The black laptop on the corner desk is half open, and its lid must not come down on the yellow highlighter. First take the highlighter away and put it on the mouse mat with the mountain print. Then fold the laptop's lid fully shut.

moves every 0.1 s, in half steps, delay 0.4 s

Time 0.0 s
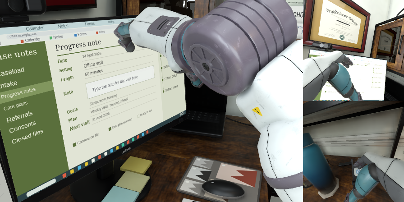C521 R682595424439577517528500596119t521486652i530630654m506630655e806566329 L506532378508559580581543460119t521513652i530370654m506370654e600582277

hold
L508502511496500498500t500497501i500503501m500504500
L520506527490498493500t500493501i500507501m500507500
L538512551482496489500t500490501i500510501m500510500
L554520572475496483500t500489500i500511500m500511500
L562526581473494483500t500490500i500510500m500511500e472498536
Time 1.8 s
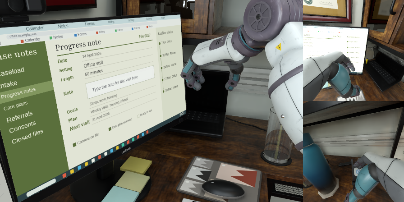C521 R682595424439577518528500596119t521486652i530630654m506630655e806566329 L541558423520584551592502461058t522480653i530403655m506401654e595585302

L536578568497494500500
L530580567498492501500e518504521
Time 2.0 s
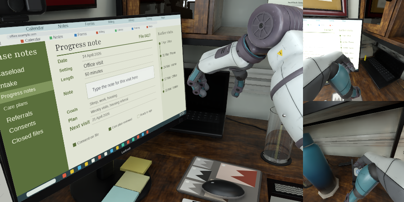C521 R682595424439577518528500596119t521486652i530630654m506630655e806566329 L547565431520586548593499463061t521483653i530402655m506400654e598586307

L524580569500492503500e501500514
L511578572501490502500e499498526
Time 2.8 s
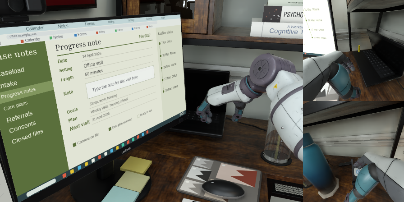C521 R682594424439577518528500596119t521486652i530630654m506630655e806566329 L556598462514587547597497476061t521483653i530401655m506401654e607588323

L414504569506480505500e457464569
L407500556506476505500e460462567
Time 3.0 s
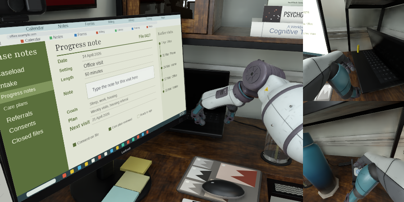C521 R682594425439577518528500596119t521486652i530630654m506630655e806566329 L550604473509587549598500483061t521483653i530401655m506401654e602585333

L401492548509472506500e477464569
L406490537509472506500e472462560
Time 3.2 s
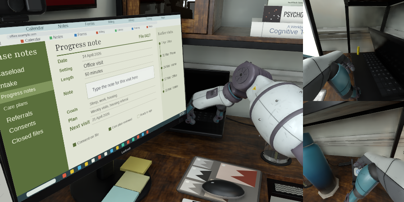C521 R682595424439577518528500596119t521486652i530630654m506630655e806566329 L545606479506586550599500487061t521483653i530401655m506401654e600584337

L415486526508472507500e462460546
L427482512508474507500e469468535
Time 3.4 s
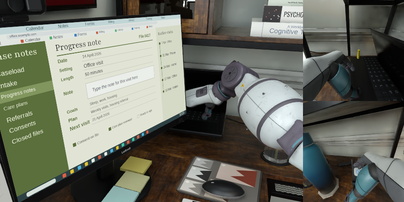C521 R682595425439577518528500596119t521486652i530630654m506630655e806566329 L533606488499585552600503497061t521483653i530401655m506401654e594578349

L444488504505480504500
L466492501502488503500
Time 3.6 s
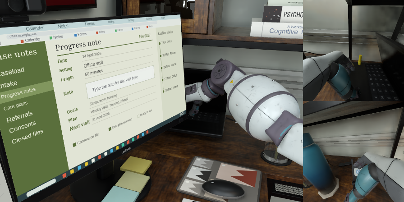C521 R682595424439577517528500596119t521486652i530630654m506630655e806566329 L525606492494584554600504505061t521483653i530401655m506401654e593576352

hold
hold
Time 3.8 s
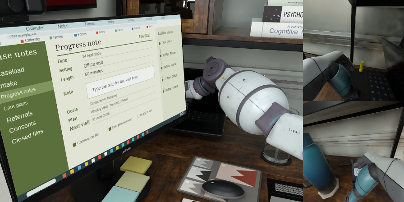C521 R682595425439577517528500596119t521486652i530630654m506630655e806566329 L514604494485582556598506517061t521483653i530401655m506401654e588570359

hold
L497500502t500499500
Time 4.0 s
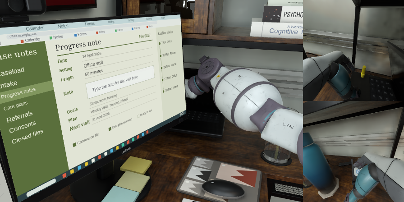C521 R682595424439577517528500596119t521486652i530630654m506630655e806566329 L510603494483581556598506521061t521483653i530401655m506401654e588570361

L487504510t500496500i500504500m500504500
L474508519t500492500i500507500m500507500
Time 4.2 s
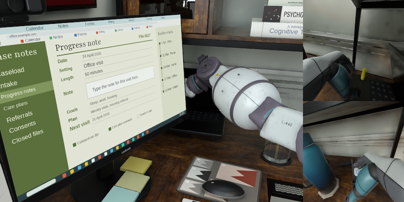C521 R682595424439577517528500596119t521486652i530630654m506630655e806566329 L510603494481581555597507522061t521483653i530401655m506401654e587569362

L462510533t500490500i500505500m500510500
L455512543t500496500i500506500m500505500
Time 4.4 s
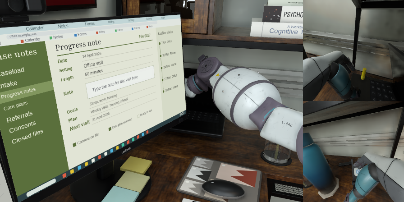C521 R682595424439577517528500596119t521486652i530630654m506630655e806566329 L510603495481581556597507522061t521483653i530401655m506401654e587569362

L462512546t500497500i500505500m500504500
L473508540t500502500i500501500m500499500
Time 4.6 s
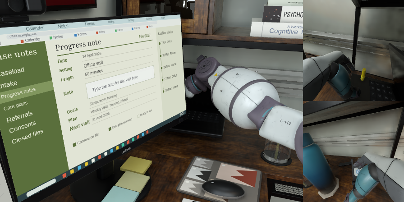C521 R682595424439577517528500596119t521486652i530630654m506630655e806566329 L508603496481581555597507522057t521481653i530403655m506403654e587568363

L485504526t501493499i500505499m500503500
L493500518t500500501i500501500m500501500
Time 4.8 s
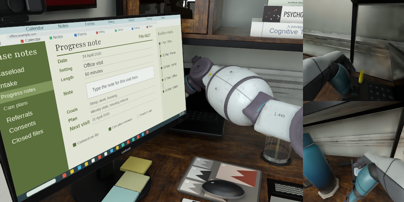C521 R682595424439577518528500596119t521486652i530630654m506630655e806566329 L504604500481581556597507522046t521475653i530407655m506410654e586565367

L496502508t500499500i500502500m500501500
L498498504t500490498i500507499m500504499
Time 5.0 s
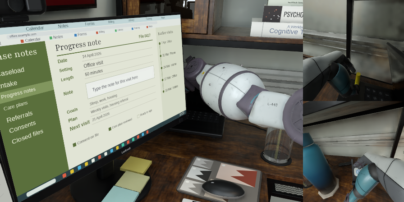C521 R682595424439577517528500596119t521486652i530630654m506630655e806566329 L500606505482581555597507522043t521474653i530411655m506411654e585560373

Lt500499500i500499500m500499500
Li500498500m500499500
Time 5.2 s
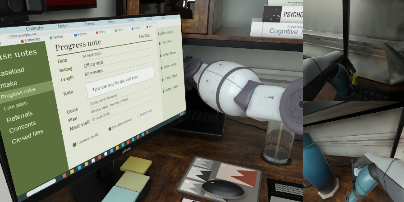C521 R682595424439577517528500596119t521486652i530630654m506630655e806566329 L498606507482581555597507522039t522471653i530413654m506412654e584556379

Lt500503501i500500501m500500501
Lt500497500i500504500m500504500
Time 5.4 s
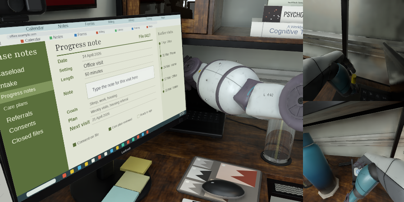C521 R682595424439577517528500596119t521486652i530630654m506630655e806566329 L498606508481581556597507522040t521473653i530412655m506412654e584555379

Lt500495500i500505500
Lt500495500i500506500m500505500
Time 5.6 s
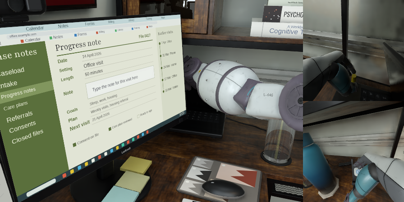C521 R682595424439577517528500596119t521486652i530630654m506630655e806566329 L498606508481581556597507522034t522468653i530415654m506413654e584555379

Lt500496500i500505500m500504500
Lt500497500i500505500m500504500
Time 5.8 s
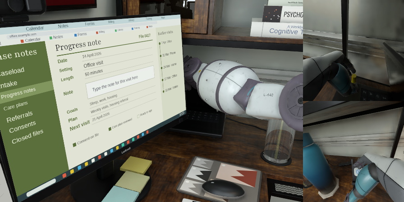C521 R682595424439577517528500596119t521486652i530630654m506630655e806566329 L498606508481581556597507522037t521471653i530414655m506413654e584555379

Lt500497500i500506500m500505500
Lt500496500i500505500m500504500
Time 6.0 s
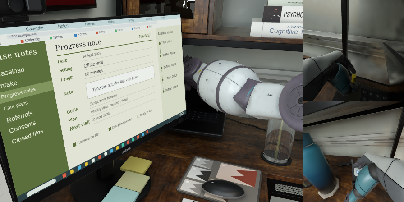C521 R682595424439577517528500596119t521486652i530630654m506630655e806566329 L498606508481581556597507522030t522467653i530417655m506416654e584555379

Lt500496500i500506500m500504500
Lt500496500i500506500m500505500
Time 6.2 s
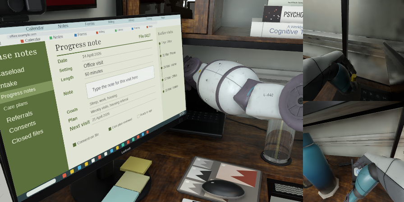C521 R682595424439577517528500596119t521486652i530630654m506630655e806566329 L498606508481581556597507522025t522465653i530421655m506419654e584555379

Lt500496500i500506500
Lt500501500i500500499m500505500
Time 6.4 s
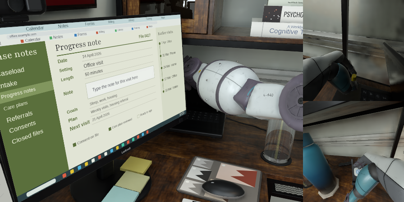C521 R682595424439577517528500596119t521486652i530630654m506630655e806566329 L498606508481581556597507522020t522463653i530424655m506421654e584555379

Lm500505500
Lm500505500
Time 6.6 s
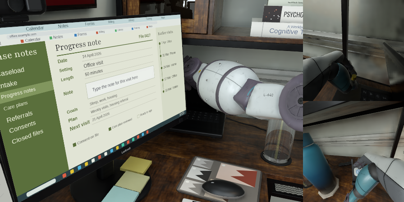C521 R682595424439577517528500596119t521486652i530630654m506630655e806566329 L498606508481581556597507522016t522461653i530427655m506424654e584555379

Lm500505500
Li500499500m500505500
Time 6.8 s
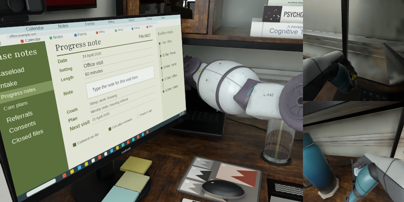C521 R682595424439577517528500596119t521486652i530630654m506630655e806566329 L498606508481581556597507522013t522461654i530428655m506427654e584555379

Lt500495499i500501500m500500499
Lt500491498i500503499m500500499
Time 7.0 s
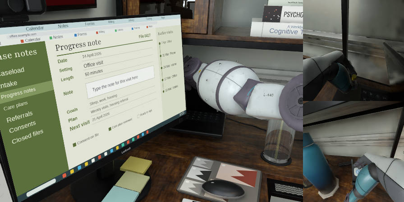C521 R682595424439577517528500596119t521486652i530630654m506630655e806566329 L498606508481581556597507522013t522462654i530427654m506430654e584555379

Lt500493498i500502499m500499499
Lm500501499
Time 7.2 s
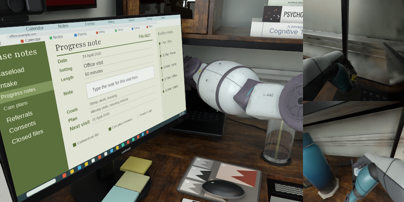C521 R682595424439577517528500596119t521486652i530630654m506630655e806566329 L498606508481581556597507522012t522462654i530427654m506432655e584555379

Li500503499m500502499
Lt500495499i500504499m500503499
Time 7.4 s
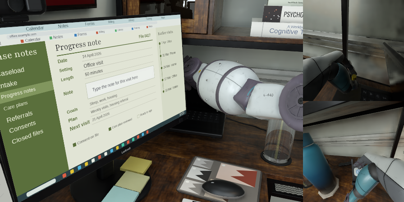C521 R682595424439577517528500596119t521486652i530630654m506630655e806566329 L498606508481581556597507522011t522461653i530427654m506432655e584555379

hold
L502498499
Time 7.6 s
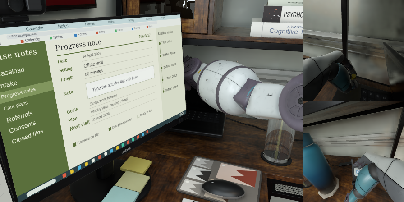C521 R682595424439577517528500596119t521486652i530630654m506630655e806566329 L498606508481581556597507522010t522459653i530427654m506431654e584555379

L506492491m500502499
L514486482
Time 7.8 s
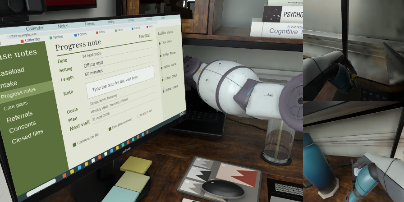C521 R682595424439577517528500596119t521486652i530630654m506630655e806566329 L498606508481581556597507522010t522459653i530427654m506431654e584555379

L536480468502502503500
L559478459504504505500t500494499e515558429
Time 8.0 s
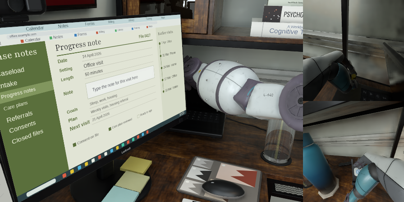C521 R682595424439577517528500596119t521486652i530630654m506630655e806566329 L498606508481581556597507522010t522460653i530427654m506432654e584555379

L582488452502506506500e521564420
L593492454503508508500t500493498i500504499e529560421
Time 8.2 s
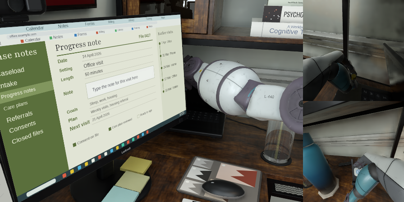C521 R682595425439577517528500596119t521486652i530630654m506630655e806566329 L499605507481581555597507522010t522460653i530428654m506432654e584556378

L597500453502508506500t500492498i500505499m500503499e534556422
L596498451502508506500
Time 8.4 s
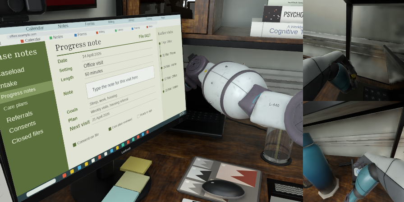C521 R682595425439577517528500596119t521486652i530630654m506630655e806566329 L504603503481580556597509521010t522460653i530427654m506432654e585561373

L592500447500508503500t501492498i499506499m500504499
L589498439497508502500t501491498i499506498
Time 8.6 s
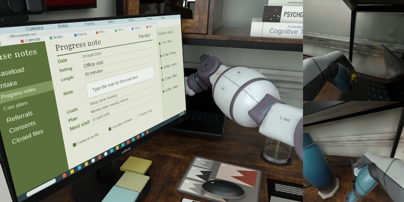C521 R682595424439577517528500596119t521486652i530630654m506630655e806566330 L513601498480579557598511519009t522459653i530427654m506432654e587567365

L582494432496506501500e522532426
L574496425493504498500e518526424
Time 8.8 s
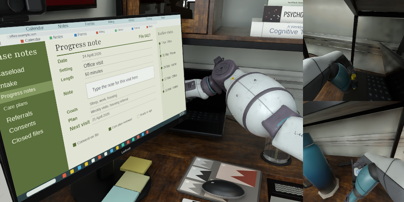C521 R682595424439577517528500596119t521486652i530630654m506630655e806566330 L523601493479578559598513516009t521459653i530427654m506432654e591574356

L560496416494504495500e513522420
L544496408494504495500e509518414
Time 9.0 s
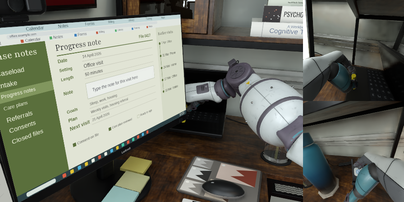C521 R682595424439577517528500596119t521486652i530630654m506630655e806566330 L533601487480578559598514514009t521459653i530428655m505432654e595579348

L525502399492504496500e500514406
L510504396492504496500e493506400
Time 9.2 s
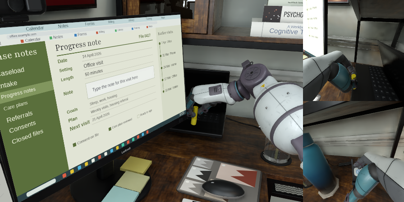C521 R682595424439577517528500596119t521486652i530630654m506630655e806566330 L541600479481579558598515512009t521459653i529428654m505433654e598582340

L493506393494504495500e488500397
L484508395496504495500e484494395
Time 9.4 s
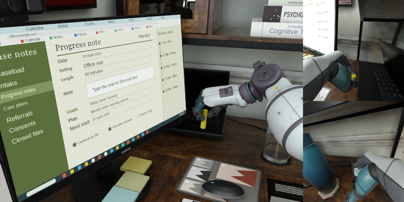C521 R682595425439577517528500596119t521486652i530630654m506630655e806566330 L547599470483581557599514510009t521459653i529428654m505433655e600585332

L481520397496504495500e486488394
L480528403496502498500e489484401
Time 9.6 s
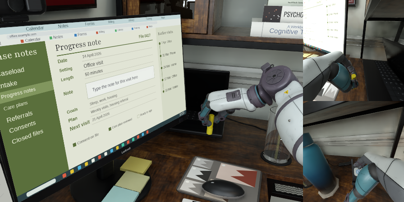C521 R682595424439577517528500596119t521486652i530630654m506630655e806566330 L550600459485582555599513508009t521459653i529428654m505433655e600586322

L483538423496500498500t500494499i500504499m501502499
L489548448
